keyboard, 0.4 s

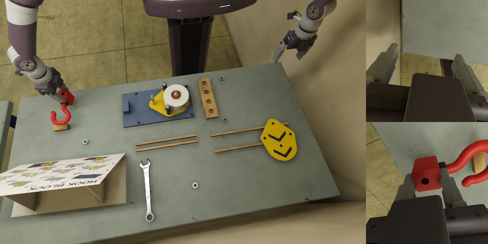R -507 722 440, 0 100 2, -1 2 -100, 45. L 435 666 585, 0 100 -1, -99 0 -15, 94. Base. Camera 816, 0 92 40, 100 0 0

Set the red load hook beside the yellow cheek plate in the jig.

R> d70 r18 s1 e16 x10
